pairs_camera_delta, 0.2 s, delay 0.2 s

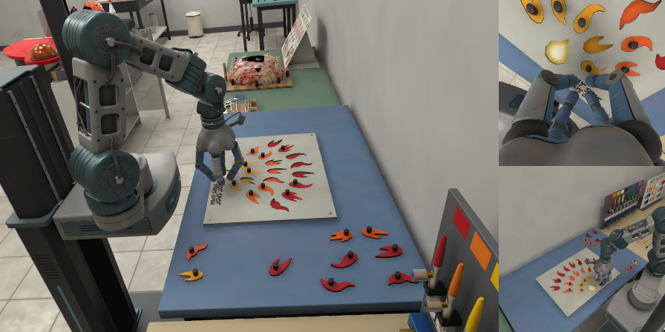R -78 26 1069, 9 84 54, -1 54 -84, 25, tips 0 -22 157, 22 0 157, 0 22 158, -22 0 157. Base. Camera 642, -9 -84 -53

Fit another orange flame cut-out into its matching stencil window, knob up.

position x=-27 y=+60 z=-90 rotation rx=+0.3 ry=+6.9 rz=+4.8 grip=+1 thumb thumb_x=+0 thumb_y=+0 thumb_z=+0 index index_x=+1 index_y=+0 index_z=+0 middle middle_x=+0 middle_y=+0 middle_z=+0 ring ring_x=+0 ring_y=+0 ring_z=+0 | base forward=+0 left=+0 turn_left=+0.0
